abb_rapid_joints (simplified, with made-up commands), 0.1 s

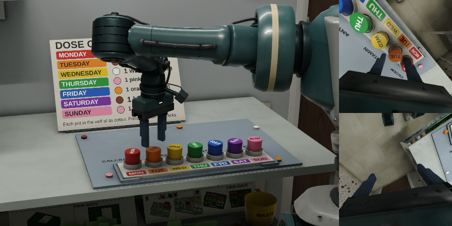R joints 95 40 -84 114 -83 96 -105, 396 -129 239, 0 0 -100, 0 100 0, 110. L joints 68 106 -90 119 -95 68 -114, 263 483 92, 1 0 -100, -79 61 -1, 50. Torso joints 413. Base. Camera -1117 333 641, 94 7 -32, 8 -100 1
T_ROB_R: MoveAbsJ [94.7,39.7,-84.3,114.2,-83.1,96.4,-104.9], v10, fine, tool0;
T_ROB_R: g_MoveTo 110.0;
T_ROB_L: MoveAbsJ [67.8,106.4,-90.4,119.5,-95.4,67.5,-113.7], v10, fine, tool0;
T_ROB_L: g_MoveTo 50.4;
Set_torso [413.4];
Set_base [0.0,0.0,0.0];

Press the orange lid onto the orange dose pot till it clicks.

T_ROB_R: MoveAbsJ [94.5,39.8,-84.4,114.4,-83.4,96.2,-104.9], v10, fine, tool0;
T_ROB_L: MoveAbsJ [73.4,111.0,-87.3,125.7,-92.6,75.6,-112.7], v300, fine, tool0;
T_ROB_L: g_MoveTo 90.4;
Set_torso [415.6];
